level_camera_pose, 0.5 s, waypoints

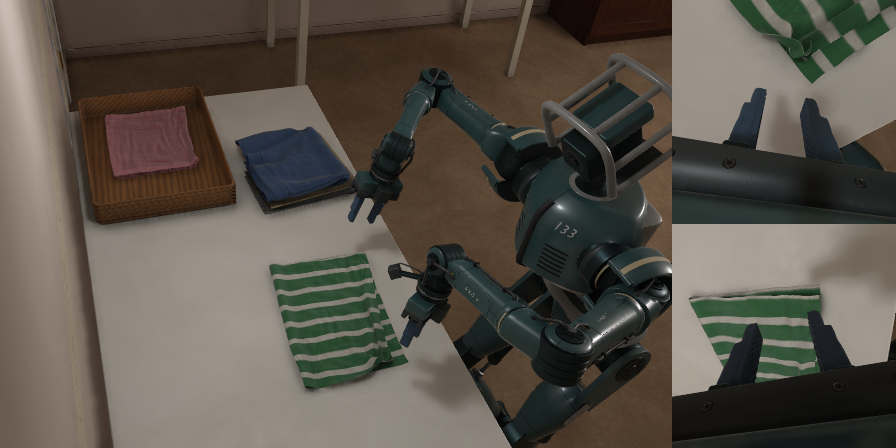R 150 1194 1372, -29 95 -10, 89 31 32, 45. L 244 1203 1013, -20 97 -10, 56 20 80, 34. Base. Camera 2097, 5 66 75, 100 -7 0
R537799593471595490589531532045 L561801503480597490556520580034 B500500500

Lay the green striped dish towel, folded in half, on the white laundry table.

L556805506491599496507505600034
